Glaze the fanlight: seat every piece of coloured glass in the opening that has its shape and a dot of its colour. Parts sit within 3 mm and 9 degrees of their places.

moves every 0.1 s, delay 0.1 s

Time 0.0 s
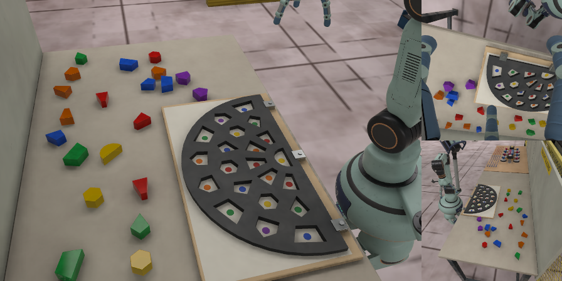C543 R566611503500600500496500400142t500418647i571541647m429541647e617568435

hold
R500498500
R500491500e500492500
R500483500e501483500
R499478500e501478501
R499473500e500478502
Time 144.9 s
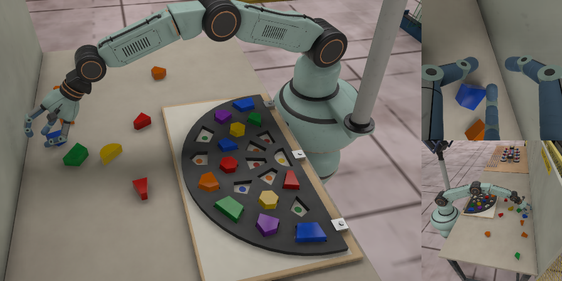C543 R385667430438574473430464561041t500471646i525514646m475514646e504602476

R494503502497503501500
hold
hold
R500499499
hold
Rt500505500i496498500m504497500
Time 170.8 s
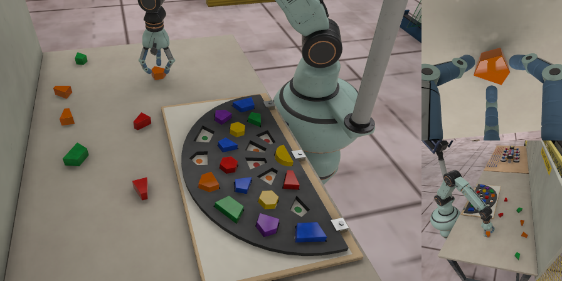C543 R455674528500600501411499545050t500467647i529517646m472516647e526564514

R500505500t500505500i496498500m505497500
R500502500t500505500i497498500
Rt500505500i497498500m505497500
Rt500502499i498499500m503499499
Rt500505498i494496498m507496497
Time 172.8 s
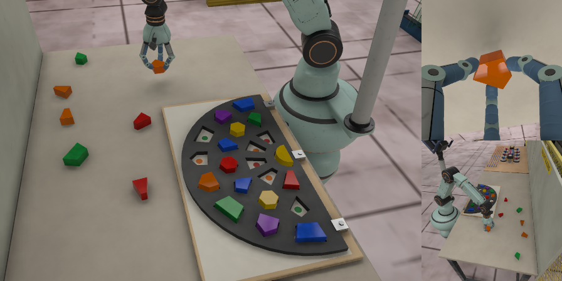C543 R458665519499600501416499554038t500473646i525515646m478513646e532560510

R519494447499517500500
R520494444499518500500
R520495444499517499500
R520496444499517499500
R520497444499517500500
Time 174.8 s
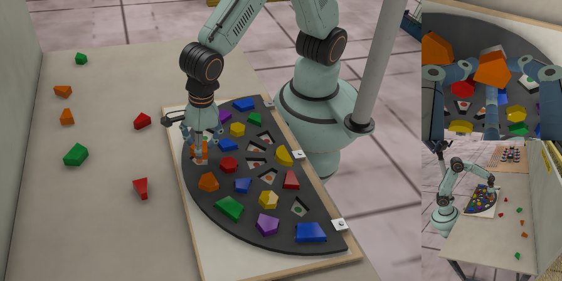C543 R495665419499600499508501600038t500473646i525515646m478513646e547558472

hold
hold
R500503501
R501507501500501500500
R501507501
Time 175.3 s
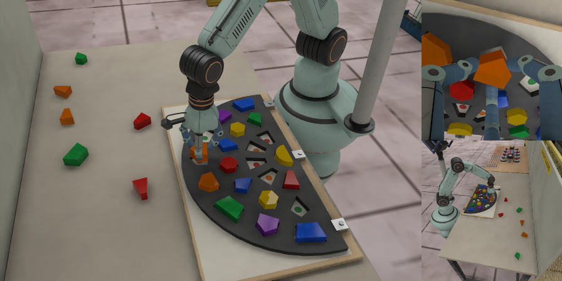C543 R495667419499600499508501600038t500473646i525515646m478513647e546558472

R500506500
R500509500
R500511501
R500507501
hold
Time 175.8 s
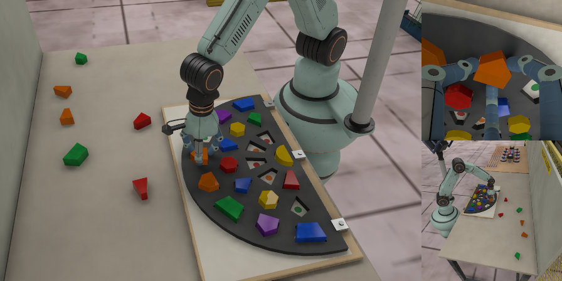C543 R495672420499600499509501600038t500473646i525515646m478513647e545559470

hold
Rt500506498i491496497m508496497
Rt500502499i497499499m503499499
Rt500499500i501501500m499501500
Rt500497500i503502500m497502500
Rt500495500i504502500m496503500
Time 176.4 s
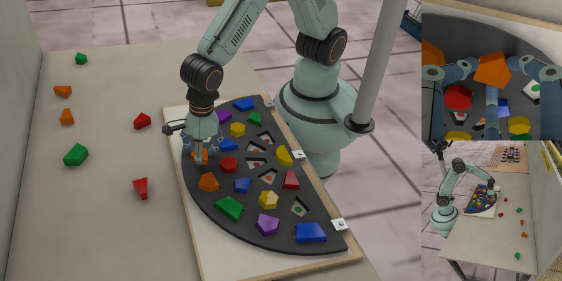C543 R495672420499600499509501600041t500472647i526515646m477514647e545560470

Rt500493500i506503500m492504500
Rt500495500i503501500m494503500
Ri501500500
R500499500
R500495500i499500500
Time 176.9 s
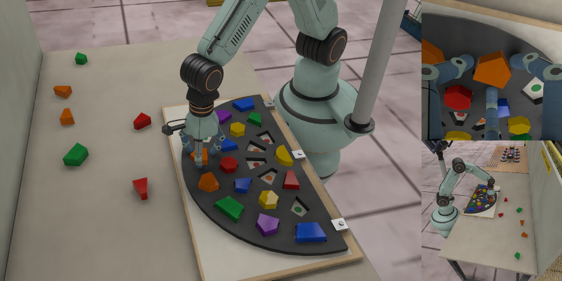C543 R495672420499600499509501600054t500465647i531518646m470518647e545560470

R500490499
R500486499
R500484500
R500490500
hold
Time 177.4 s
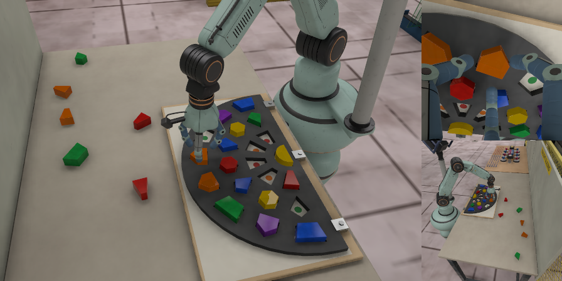C543 R495666419499600499509502600054t500465647i530518646m469518647e547558472

R500500500
hold
R499499500t500505500i496498500m505497500
R493497500500497501500
R484495499499495503500t500505500i496498500m505497500
R471495498498491505500m503498499
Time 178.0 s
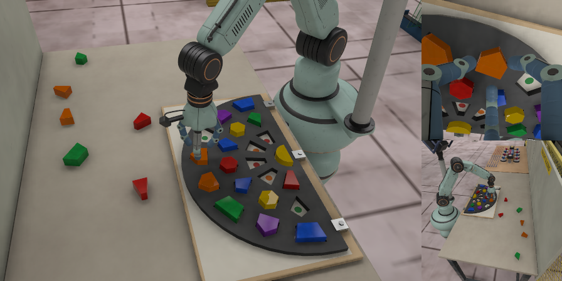C543 R493665419498600498506502600046t500469647i527516646m473516647e546558472

R458496497498487507500t500505498i494496498m507496497
R447497497498484509500t500501500i499499500m501500500
R440497497498481511500m499501501
R437499496498480512500t500498501
R437500496499480513500
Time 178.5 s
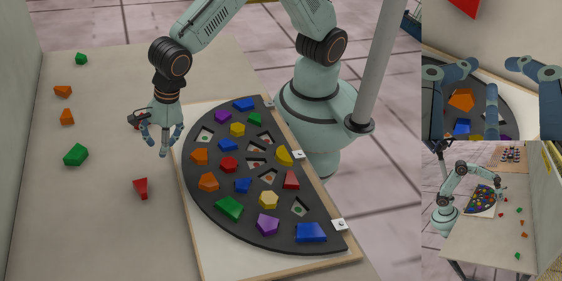C543 R466662417484598492477504597040t500472646i525514646m476514646e538563471

R437501496500481513500m499500500
R437502496500481513500
R437504496501481513500
R437505496502482514500
R437506496502482515500
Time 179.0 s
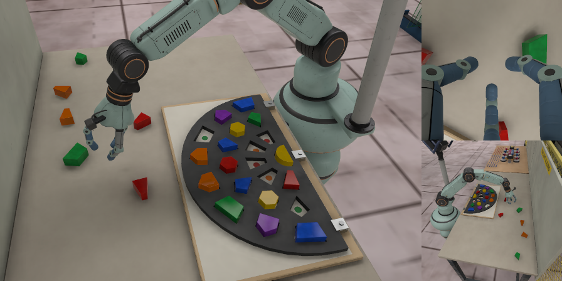C543 R431663415467593484444494582042t500471647i525514646m475514647e523578468

R439506496503483514500
R447507497503485513500
R457509497503488511500
R470508497502492508500
R482507498501495505500
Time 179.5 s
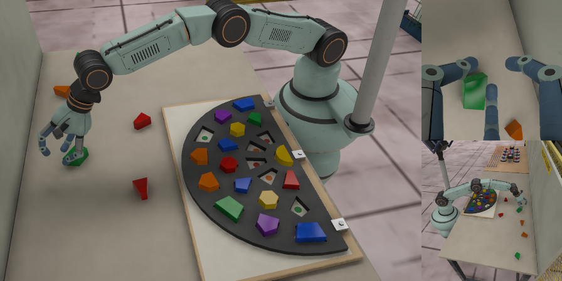C543 R402667413453585479427475563042t500471647i525514646m475514647e509601466

R492504499
hold
R500500500
hold
Rt500506500i496497500m505497500
R498501502t500512500i490494500m511494500
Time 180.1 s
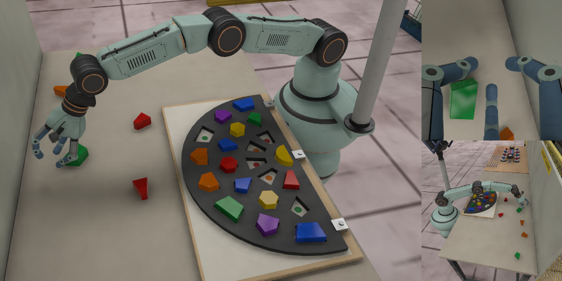C543 R399668412451584477426473561042t500471647i525514646m475514647e507608465

R496501505499500501500t500512500
R495503508t500505500i491495500m505497500
R495504509500500500500t500504500i496498500m504497500
R495507507t500502499i498499499m503498499
R496508505t500506498i495497497m508496497
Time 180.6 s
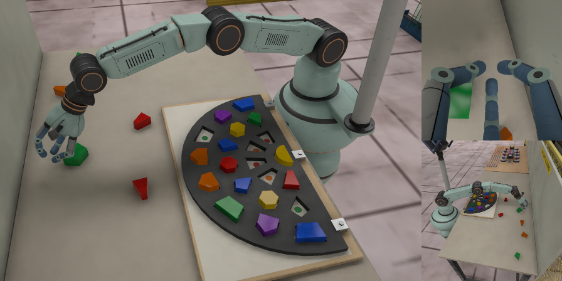C543 R397669415450584477426473561018t500483647i514508647m484509647e506608467

R498509504t500502499i497499499m503499498
R499509502t500504498i494497498m505497497
R499509501t500498501i503502501m497501501
R500507501t500501500i500499500m501499500
R505504502501500499500t500503499i497498498m505497498
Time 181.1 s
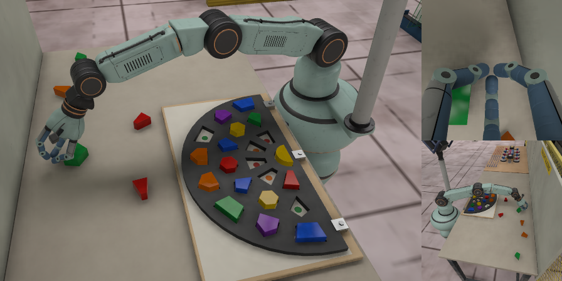C543 R396674417450584477426473561007t500488645i510506644m490506644e505611468

R509501504501500497500t500505498i494496497m507496497
R513499505502500495500t500497501i502502502m496502502
R515499507503500493500t500495502
R517500508504500491500m494504503
R519500509505500489500t500497501
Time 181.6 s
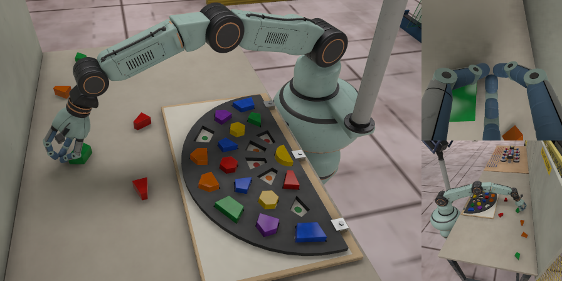C543 R401675419456587479424476560009t500487645i511506645m490506645e506606468

R520500509505500489500t500498501
R520501509505500489500t500499501
R520500509505500490500
R520500509505500490500
R517500508504500491500t500501500
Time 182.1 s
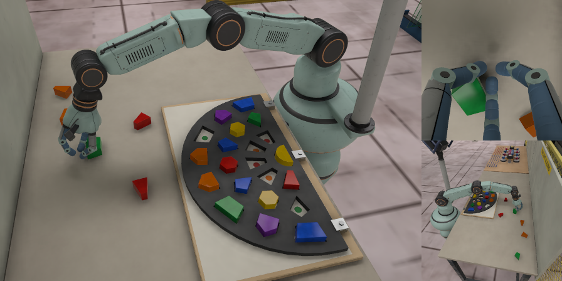C543 R412675425474596488420485559014t500484647i512508646m487508646e507605469

R514501506503500493500
R509501504502500495500
R505499503501500497500
R502494502
R503487502
